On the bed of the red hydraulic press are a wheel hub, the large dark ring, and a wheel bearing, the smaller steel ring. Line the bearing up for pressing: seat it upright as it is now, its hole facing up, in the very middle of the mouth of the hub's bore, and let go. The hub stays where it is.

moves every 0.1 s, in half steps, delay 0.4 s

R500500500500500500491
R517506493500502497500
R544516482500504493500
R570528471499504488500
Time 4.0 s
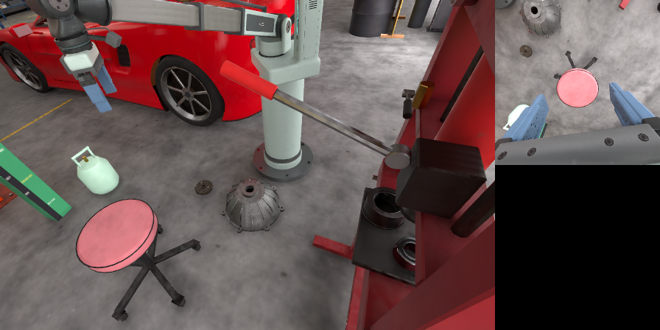C546 R397572392500600500528500404094e409523413

R585534464499506486500
R595538460501508484500
R598538460501508484500
R595538460501506484500
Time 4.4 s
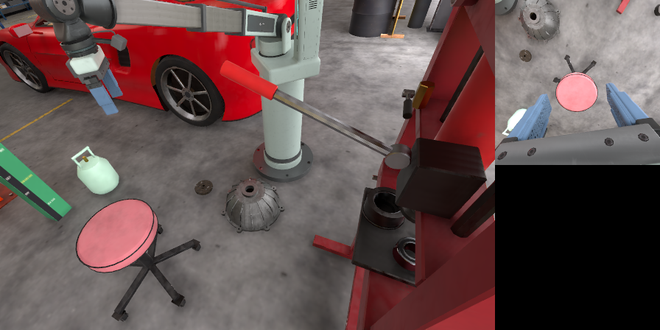C546 R406575389505600500526498403085e414526410

R595538460500506483500
R592538459500506483500
R592538459499506486500
R594538458499506486500
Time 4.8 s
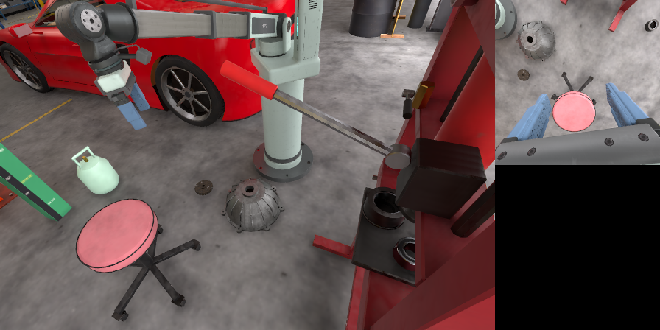C546 R426584380516599500520496402085e427534402

R595538460500508483500
R592536459500508483500
R592536459500506483500
R594538458500506483500
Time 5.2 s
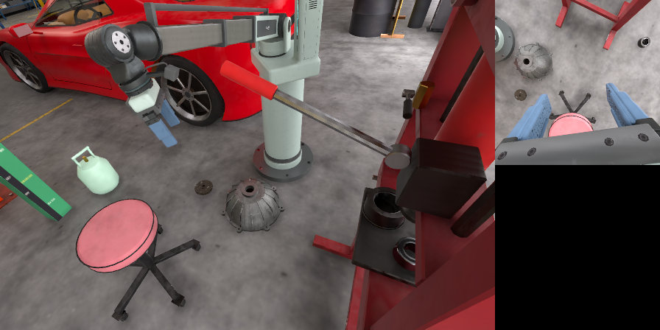C546 R446592371527596499515494401085e440543395

R594538458500506483500
R593536461499506486500
R592536459499508486500
R596536459500508483500
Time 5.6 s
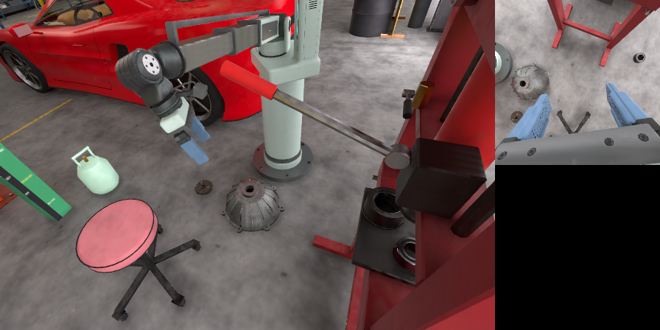C546 R466600362539592497509493401085e451552387

R594536458500508483500
R594536458500506483500
R592534459500506483500
R594534458501508484500
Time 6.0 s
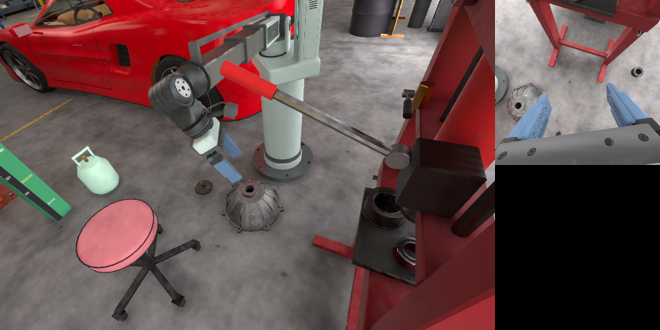C546 R486608353549587494503492400085e464562380

R595536460501508484500
R593534461501508484500
R594536458500508483500
R595536457501508484500
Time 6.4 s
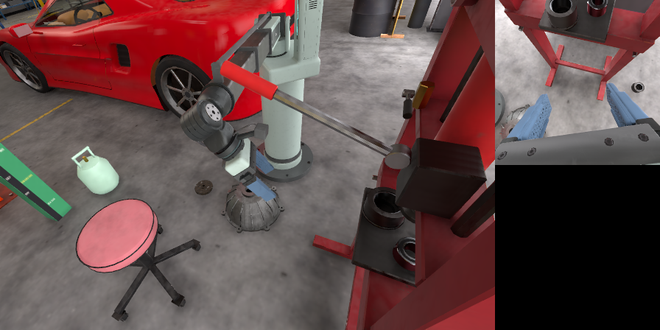C546 R507616344559581492497492400085e477572373

R592534459501508484500
R595536460501508484500
R593536461501508484500
R591538462500508487500
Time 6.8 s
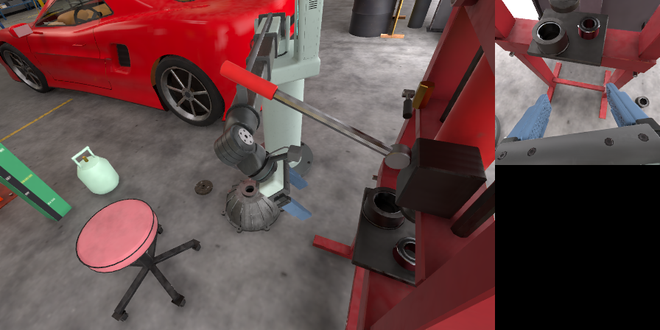C546 R527623335567573489490494401085e491583366

R591538462500508487500
R593536464502508486500
R593540464503508488500
R581534468502508489500
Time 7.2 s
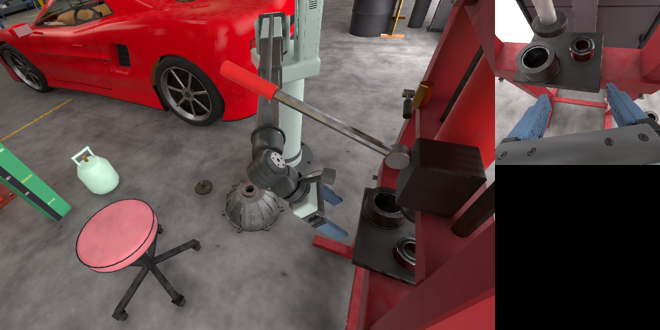C546 R547631326574566485484496401085e506594360

R568528475501506492500
R541518485
R517508493
R502500499499500498500
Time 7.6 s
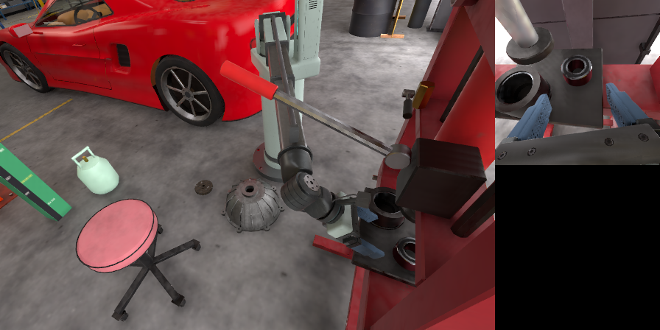C546 R566639318579559482478499402085e521604354

R500500500
hold
R510506500500502500500
R526516501500504500500
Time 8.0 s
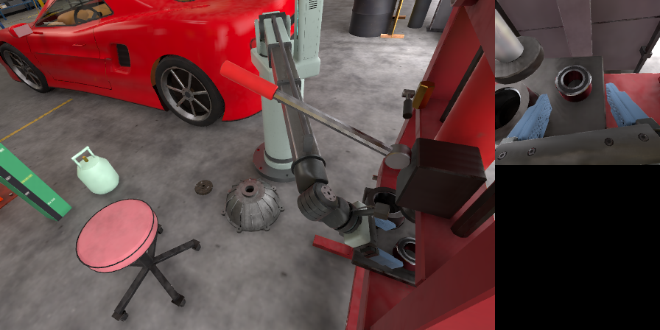C546 R572642316580557481477500403085e525608352

R542528499500504500500
R551536495500504500500
R551536492500504500500
R544530495500504500500
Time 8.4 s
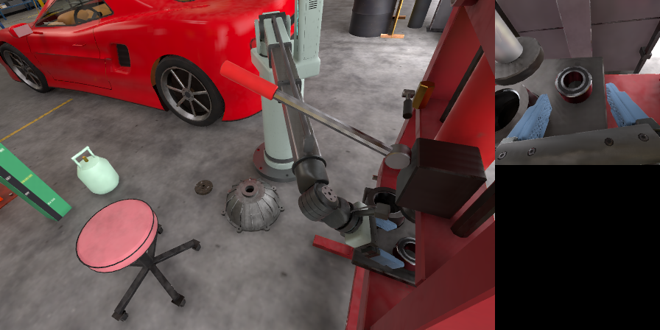C546 R574643316580557480476500403085e528609353

R528518497
R512508499
hold
R500500500500500500469
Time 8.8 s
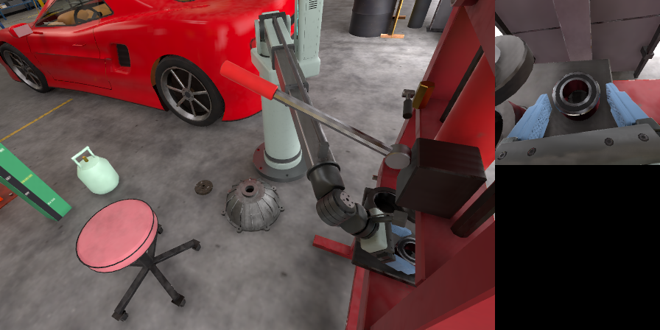C546 R585650315579557478473500404085e537616353

hold
hold
hold
hold
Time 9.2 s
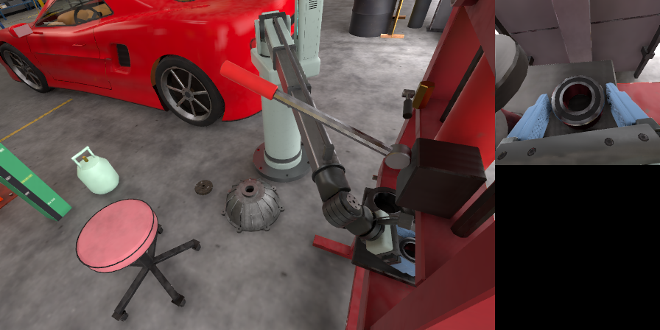C546 R586652315579557477472500404085e539617353

hold
hold
hold
R492486503
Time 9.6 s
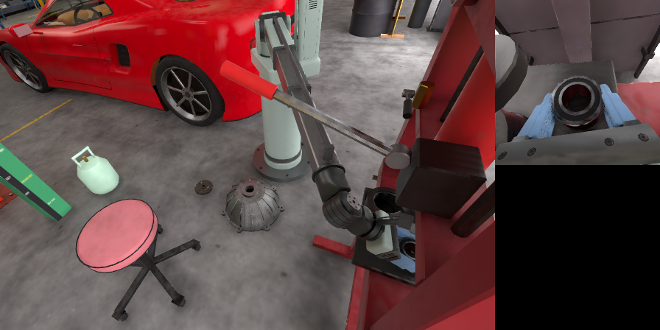C546 R586652315579557477472500404066e539617353

R483472507500502500500
R469458515
R457456522500504500500
R451454528500504500500
R459458532500504500500
R469464533
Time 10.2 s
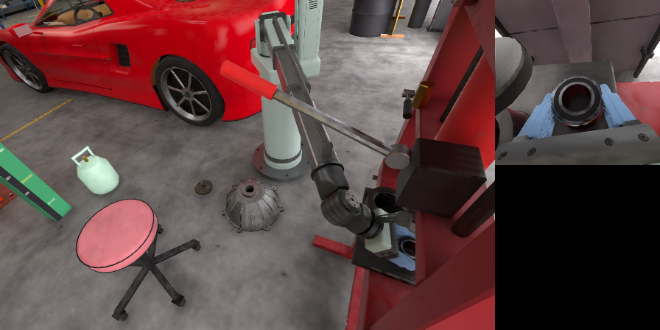C546 R584648316579557477472500404066e536612355

R479474525
R489484516
hold
R500498500
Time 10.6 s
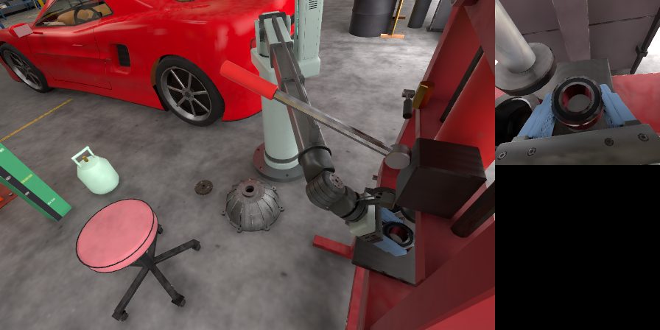C546 R575639322578558475469500405066e528604363

hold
R501498502
R503498515
R508498531499502498500
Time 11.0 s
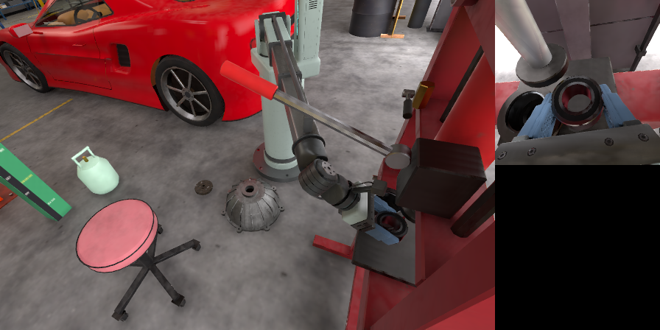C546 R573637325578558475469500405066e527603365

R514498549
R520498560
R523498565
R526498563
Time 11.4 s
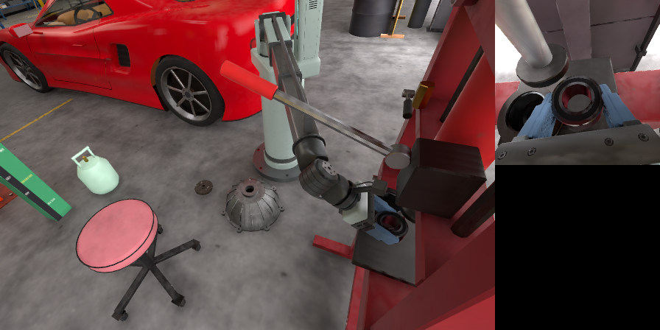C546 R573637327578558474469500405066e528603368

R525498551
R520498537
R512498523
R508498514
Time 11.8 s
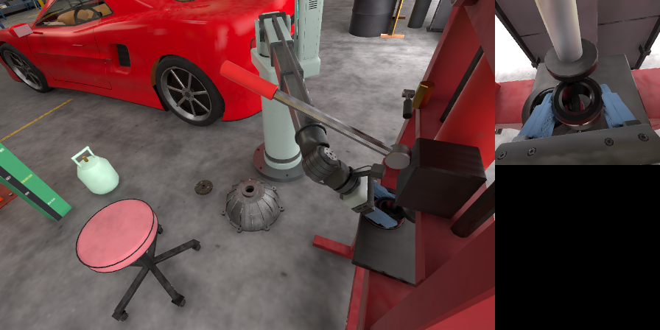C546 R578637339578557473468500405066e532603381

hold
hold
R500498500
hold
